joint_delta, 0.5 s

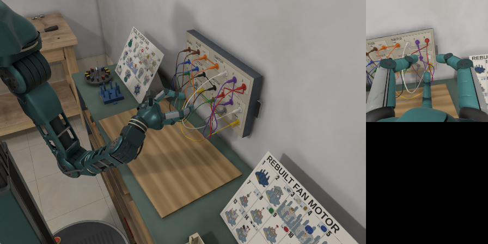R joints 52 8 124 106 -71 70, 493 -182 1220, 100 0 0, 1 -78 -63, 45, tips 0 -30 152, 27 16 152, -27 16 153. Torso joints 724. Base. Camera 121 -834 1766, 38 67 -63, 88 -48 2

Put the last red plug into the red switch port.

done
